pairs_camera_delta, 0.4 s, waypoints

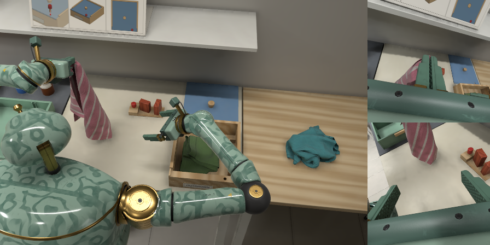R -102 10 1311, -77 4 64, 45 -69 57, 109. L -367 -200 1187, 28 -37 89, 96 12 -25, 2. Base. Camera 1213, 2 -64 -77

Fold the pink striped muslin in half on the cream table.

R: position x=+1 y=-1 z=+0 | L: position x=-4 y=-7 z=+4 rotation rx=+0.2 ry=-7.5 rz=-7.5 grip=-2 | base forward=+0 left=+0 turn_left=+0.0
